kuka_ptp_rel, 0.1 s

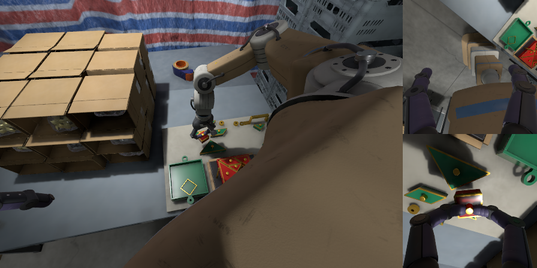R joints 70 52 -105 96 -60 -17 60, 333 -365 102, 2 -1 -100, 31 95 0, 7, tips 0 -13 129, 0 11 130. L joints 133 18 -84 121 -83 45 -72, 253 128 503, 0 0 -100, 0 -100 0, 126, tips 0 75 146, 0 -74 147. Torso joints 623. Base. Head -48 56. Camera 63 -55 731, 37 -42 -83, -74 -67 0

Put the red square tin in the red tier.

R: PTP_REL {A1 -1.73, A2 3.06, A3 -1.00, A4 6.75, A5 1.00, A6 -4.27, A7 -2.21}
R: GRIP(0.0)
